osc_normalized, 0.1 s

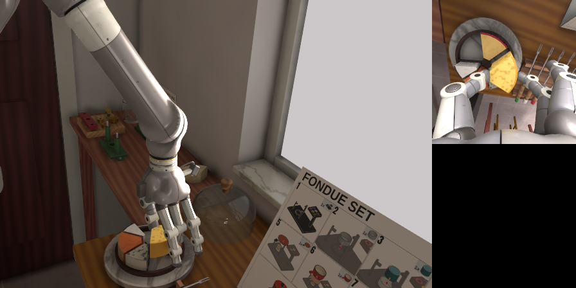R 394 -363 1010, 0 -3 -100, -9 -99 3, 53, tips 0 -40 176, 30 94 176, 0 36 178, -30 96 176. Camera -80 -904 1591, 69 58 -43, 68 -73 8

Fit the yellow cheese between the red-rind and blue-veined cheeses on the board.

[0.000, 0.000, -0.047, 0.000, 0.000, 0.000, 0.50, 0.000, 0.000, 0.000, 0.000, 0.000, 0.000, 0.000, 0.000, 0.000, 0.000, 0.000, 0.000]
